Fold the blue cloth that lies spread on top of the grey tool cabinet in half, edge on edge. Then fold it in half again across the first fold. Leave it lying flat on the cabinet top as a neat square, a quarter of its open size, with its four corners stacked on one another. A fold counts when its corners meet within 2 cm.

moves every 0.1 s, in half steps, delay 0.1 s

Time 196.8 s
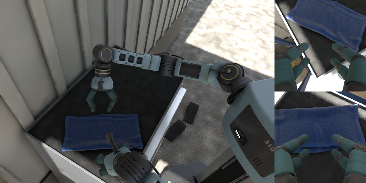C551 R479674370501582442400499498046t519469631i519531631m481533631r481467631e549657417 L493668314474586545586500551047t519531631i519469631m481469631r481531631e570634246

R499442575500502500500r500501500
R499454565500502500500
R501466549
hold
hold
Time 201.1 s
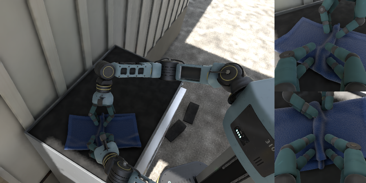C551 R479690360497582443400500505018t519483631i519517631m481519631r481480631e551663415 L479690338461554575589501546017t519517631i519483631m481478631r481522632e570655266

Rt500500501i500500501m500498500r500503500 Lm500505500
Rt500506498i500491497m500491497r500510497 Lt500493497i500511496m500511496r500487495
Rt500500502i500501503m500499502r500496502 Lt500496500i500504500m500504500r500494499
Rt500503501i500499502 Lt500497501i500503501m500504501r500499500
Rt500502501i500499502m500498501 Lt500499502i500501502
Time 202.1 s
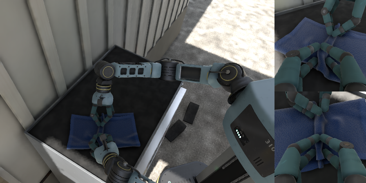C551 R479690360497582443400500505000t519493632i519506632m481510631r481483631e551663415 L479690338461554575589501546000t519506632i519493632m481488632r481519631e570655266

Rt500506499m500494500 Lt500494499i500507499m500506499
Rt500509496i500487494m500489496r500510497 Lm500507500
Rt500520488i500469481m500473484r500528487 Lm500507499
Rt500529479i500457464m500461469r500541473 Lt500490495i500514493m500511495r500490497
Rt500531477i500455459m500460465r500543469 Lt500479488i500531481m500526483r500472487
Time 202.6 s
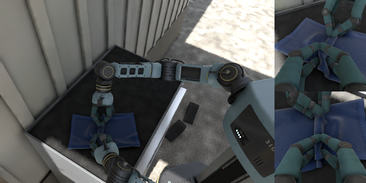C551 R479690360497582443400500505000t519496632i519506633m481506631r481484631e551663415 L479690338461554575589501546000t519505633i519493633m481493632r481519632e570655266

Ri500455460r500542470 Lt500470479i500543465m500537469r500459474
Rt500529479m500461466 Lt500468476i500545460m500539466r500457470
Lm500538467
Lt500469477r500459471
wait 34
R500484500500500504500 L501482497499500503500
R498462501501500509500 L499458498498502508500
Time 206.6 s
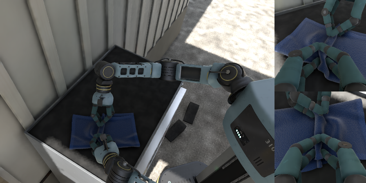C551 R479690360497582443400500505000t519497631i519506633m481506631r481485630e551663415 L479690338461553575589500546000t519502631i519494633m481496630r481516630e570655266

R492432503500498522500 L494430499496504519500
R491412504499496532500 L494410502494506530500
R489406505498496542500 L495406503492506539500
R489414505499496546500 L493414504489506543500
R484426505498496549500 L489428505488504544500
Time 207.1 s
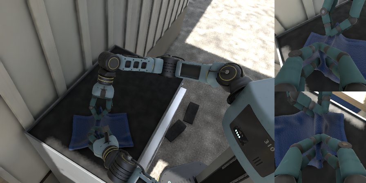C551 R476676361483580442402481503000t519497631i519506633m481506631r481486630e552660418 L477675339454549574588518543000t519502631i519494633m481496630r481516630e570651261

R482438505498494549500 L486440504486504545500
R482446505498494549500 L486448504486504545500
R482452505498494549500 L487454506484504546500
R483458506497496550500 L489458505484502546500
R483462506497496550500 L489462505483502547500
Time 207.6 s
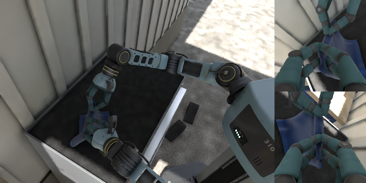C551 R471664362459568440414448500000t519497631i519506633m481506631r481486630e556659424 L473663341442540571579549537000t519502631i519494633m481496630r481515630e569648259

R481468508497496550500r500540471 L486466504483500547500
R480470506497496550500m500460465 L486472504482498545500r500460472
R480474506495496551500 L484476505482498545500
R480478506494496549500 L484480505482496545500
R479482509494496549500 L484484505480496546500
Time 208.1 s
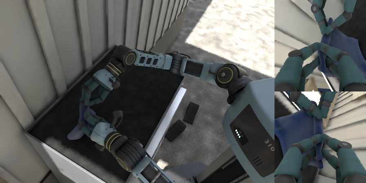C551 R466656363438545436440420500000t519497631i519506633m481506631r481487630e563664428 L468656342429526566555579528000t519502631i519494633m481496630r481515630e568645259

R478486507496496548500 L484488505480494546500
R478490507496496548500 L484492505479494545500
R478494507494496549500 L483496504479492545500
R477498508494496549500 L483498504481490544500
R478502507494496547500r500539472 L482502502481490541500
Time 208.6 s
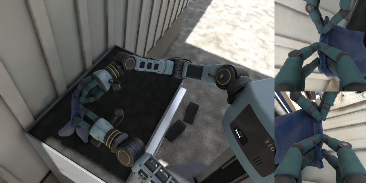C551 R461654364430522432468405502000t519497631i519506633m481507631r481487629e566669426 L464654344421513560529594517000t519502631i519494633m481496630r481515630e569649263

R484504505496498534500 L488504500486492530500
hold
hold
hold
hold
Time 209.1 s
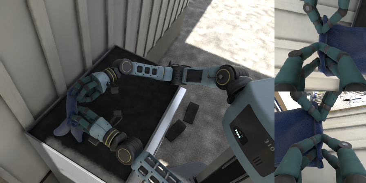C551 R458654364429508430485401505000t519497631i519506633m481507632r481487629e567676421 L462654345418504557512599511000t519502631i519494633m481496630r481514630e570655269

hold
hold
hold
hold
hold
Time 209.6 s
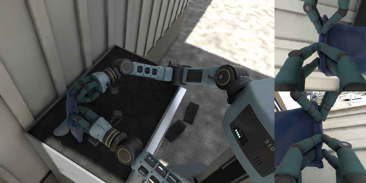C551 R458654364429507430485401505000t519497631i519506633m481507632r481487629e568676421 L462654345418504557512599511000t519502631i519494633m481496630r481514630e570655269

hold
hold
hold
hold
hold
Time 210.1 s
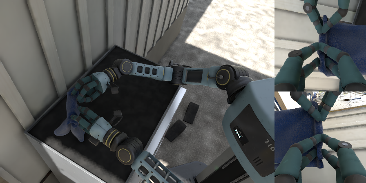C551 R458654364429507430485401505000t519497631i519506633m481507632r481487629e568676421 L462654345418504557512599511000t519502631i519494633m481496630r481514630e570655269

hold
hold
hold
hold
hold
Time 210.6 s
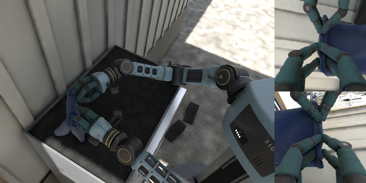C551 R458654364429507430485401505000t519497631i519506633m481507632r481487629e568676421 L462654345418504557512599511000t519502631i519494633m481496630r481514630e570655269

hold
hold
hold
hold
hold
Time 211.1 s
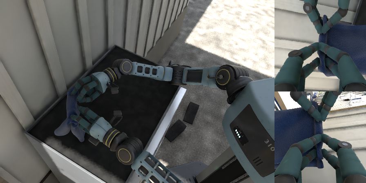C551 R458654364429507430485401505000t519497631i519506633m481507632r481487629e568676421 L462654345418504557512599511000t519502631i519494633m481496630r481515630e570655269

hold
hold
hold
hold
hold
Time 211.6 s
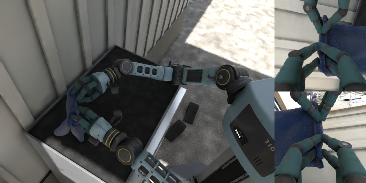C551 R458654364429507430485401505000t519497631i519506633m481507632r481487629e568676421 L462654345418504557512599511000t519502631i519494633m481496630r481515630e570655269

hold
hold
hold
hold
R528506506 L528510496498502501500
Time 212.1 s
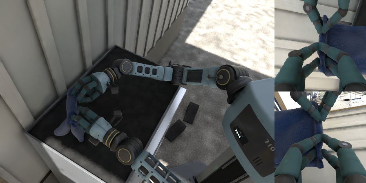C551 R458654364429507430485401505000t519497631i519506633m481507632r481487629e568676421 L462654345418504557512599511000t519502631i519494633m481496630r481515630e570655269

R555514512499502503500 L555520500498508501500
R584524515 L585530502497512502500
R601530516 L600534504497514502500
R608534516 L609538506497514502500
R609536517 L610540507497514502500
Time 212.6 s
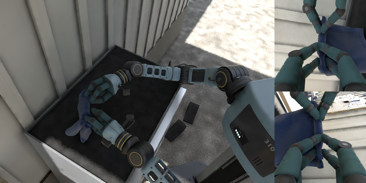C551 R471658366428507431486401505000t519497631i519506633m481507632r481487629e578679425 L475658346422504562511599509000t519502631i519494633m481496630r481515630e574664262

R501498502 L476490499500496500500
L440478491502492499500
R500498504
hold
hold
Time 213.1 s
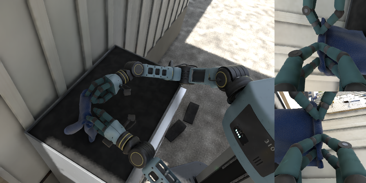C551 R470658367428507431486401505000t519497631i519506633m481507631r481487629e579679425 L474658347422503563511599509000t519502631i519494633m481496631r481514630e575664262

hold
L503498498
hold
hold
hold
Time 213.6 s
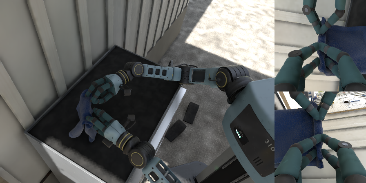C551 R470658366428507431486401505000t519497631i519506633m481507631r481487629e579679425 L474658347422503562511599509000t519502631i519494633m481496631r481514630e575664262

hold
hold
hold
hold
hold
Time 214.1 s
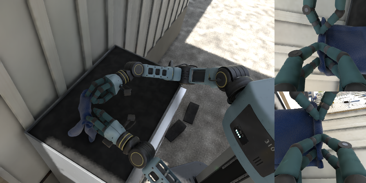C551 R470658366428507431486401505000t519497631i519506633m481507631r481487629e579679425 L474658347422503562512599509000t519502631i519494633m481496631r481514630e575664262

hold
hold
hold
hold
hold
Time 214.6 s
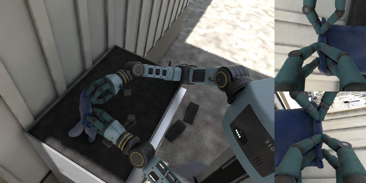C551 R470658366428507431486401505000t519497631i519506633m481507631r481487629e579679425 L474658347422503562512599509000t519502631i519494633m481496631r481514630e575664262

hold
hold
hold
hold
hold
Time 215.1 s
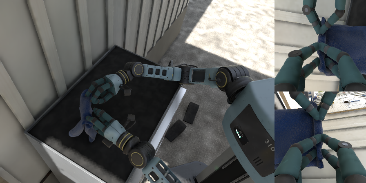C551 R470658366428507431486401505000t519497631i519506633m481507631r481487629e579679425 L474658347422503562512599509000t519502631i519494633m481496631r481514630e575664262

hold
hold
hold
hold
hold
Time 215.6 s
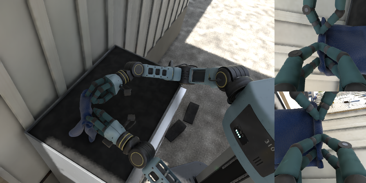C551 R470658366428507431486401505000t519497631i519506633m481507631r481487629e579679425 L474658347422503562512599509000t519502631i519494633m481496631r481514630e575664262

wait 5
Re499480520
Re498454542
Re498430559
Re497422557
Re494422549
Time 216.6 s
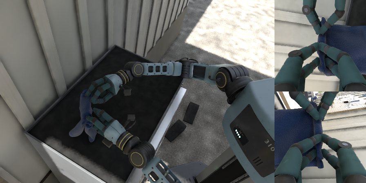C551 R470657366428506431486401505000t519497631i519506633m481507631r481487629e579670434 L474658347422503562512599509000t519502631i519494633m481496631r481514630e575664262

Re495442532
R503500501
hold
hold
hold
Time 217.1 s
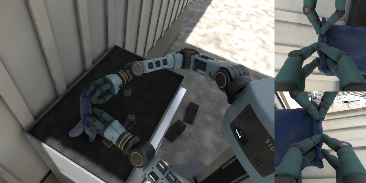C551 R470658366428506431486401505000t519497631i519506633m481507631r481487629e579662438 L474658347422503562512599509000t519502631i519494633m481496631r481514630e575664262

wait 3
R527506504 L528508499498504501500
R553516508501498502500 L552516500498506501500m500538466
R581526512 L580526503498510501500e534552471
R597530513 L595530507498510501500e544560472
R602532515 L604534509497512499500e547560474
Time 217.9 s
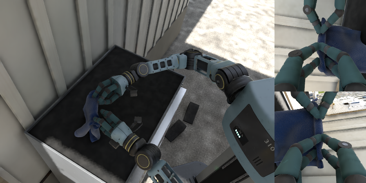C551 R479661368429507430486401505000t519497631i519506633m481507631r481487629e585664439 L483661347424504565512599508000t519502631i519494633m481496631r481514630e578669259

R604534516502500499500 L605536511496510498500
R601538516502500496500 L602540510497510495500
R601542516503500493500e611520480 L602542510497510492500e557552485
R598548515502500489500e607512478 L599548510498510489500e557550489
R592552514503500486500e602502477 L595552510499508487500
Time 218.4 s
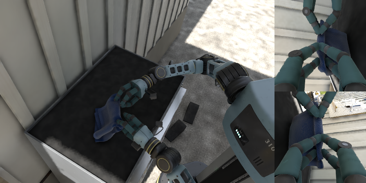C551 R500669371429509430483401504000t519497631i519506633m481507631r481487629e608670438 L504669350429508570516599505000t519502631i519494633m481496630r481515630e589681254

R579552511504500483500e584496479 L581554507501508483500
R565552508502500482500e566490484 L565552505502506482500
R548546507502500482500e545486492 L548546504502506482500
R534538504502500484500e531492492 L534538502502504484500
R519524504e517498494 L522524500
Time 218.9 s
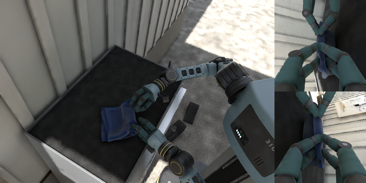C551 R514680373430519431471404502000t519497631i519506633m481506631r481487630e625669434 L518680353434515574527596505000t519502631i519494633m481496630r481515630e599688252

Re508502495
L506502498499500498500m500538467
L503500498
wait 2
R494482499501500494500e486494511 L492480495500498493500
R483462496502500492500e470492520 L480458494502496484500
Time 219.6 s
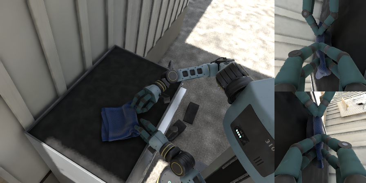C551 R515682374431521431469405502000t519497631i519506633m481506631r481487630e627669433 L520683353435517574531595505000t519502631i519494633m481496630r481515630e600689252

R467440493504500488500e445494526 L464436492501494476500
R452430493503500486500e424486533 L451426491500492471500
R440426491503502486500 L439424490501490468500
R431430490501502487500 L430426488499490469500
R426438489501502490500 L426434489500492474500e436438530
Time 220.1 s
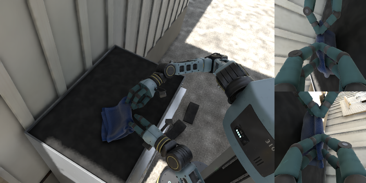C551 R508672373434528431461408500000t519497631i519506633m481506631r481487630e615667439 L511672352436527572545589507000t519502631i519494633m481496630r481515630e590682254

R426448489502502492500 L427444487499494479500e445440529
R434462490 L435460488499494484500
R450474492501502497500 L449472488
R489490498 L490488495
R531504504500500500500 L532502501502500499500
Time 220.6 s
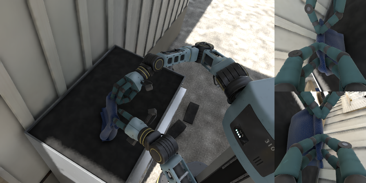C551 R493662370435533431456410499000t519497631i519506633m481506631r481487630e595656445 L496662350437537569558581509000t519502631i519494633m481496630r481515630e579670259

R569522510 L571522506503504501500
R590538513 L591540508504506500500e545554481
R592556514 L594558508504506500500
R587570513e609536465 L586570508504506500500
R571574511 L572576508504506500500
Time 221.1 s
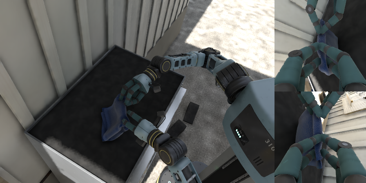C551 R504668372435532431456410500000t519497631i519506633m481506631r481487630e609664441 L508667351439535571558581510000t519502631i519494633m481496630r481515630e585677256

R556574509 L558574505504506500500
R539562505 L542564502
R525550503 L527550501
R516532502 L516532499500502500500
hold
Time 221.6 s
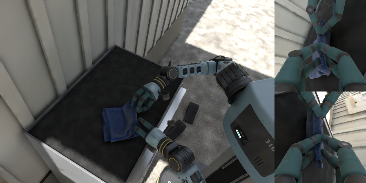C551 R515682374435532431456410500000t519497631i519506633m481506631r481487630e624669435 L519681353441533574558581510000t519502631i519494633m481496630r481515630e594686253

hold
hold
hold
R496478498e492506498 L495476496504498495500
R488456496e480514499 L485452495505496490500
R472430494499502503500 L470426494509494480500
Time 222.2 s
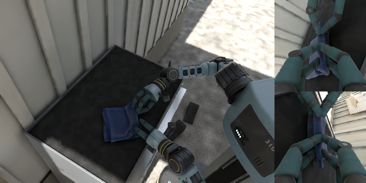C551 R516683374435533431456410499000t519497631i519506633m481506631r481487630e625670434 L520683353442533574558581510000t519502631i519494633m481496630r481515630e595686253

R457418492499502506500 L457412492510492475500e450464530
R443410489498500508500 L440404489512488471500
R433410489498500511500 L427402487514486470500
R423416488498500511500 L418410487514484470500
R415422486498502511500 L411418484513482472500
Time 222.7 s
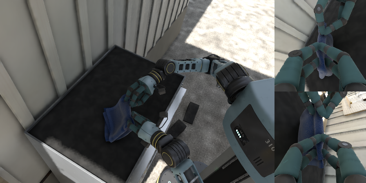C551 R506667372434530431459409500000t519497631i519506633m481506631r481487630e611669438 L509665351443538573571568519000t519502631i519494633m481496630r481515630e585678258

R406434484499502510500e390442529 L403430482513482475500e448430545
R401442483499500510500e390426526 L397438481514482477500e455426548
R395456482498500508500 L393452481513482480500e455416541
R394466480498500508500 L393462481511482483500e458406534
R403478487499502506500e410408501 L403476482508484490500e464408526
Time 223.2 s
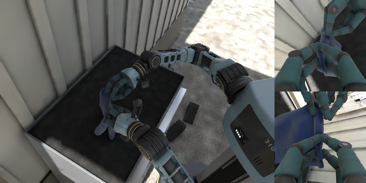C551 R484653368433524430465406501000t519497631i519506633m481506631r481487630e584653444 L485650348442542570579550535000t519502631i519494633m481496630r481515630e572658268

R416486495500504504500e426456486 L415484483506488494500e474416529
R431492500e441512472 L431492485505490497500e482428531
R442498495e448542464 L441496486504492500500e487434535
R460500490 L457500489503492501500
hold
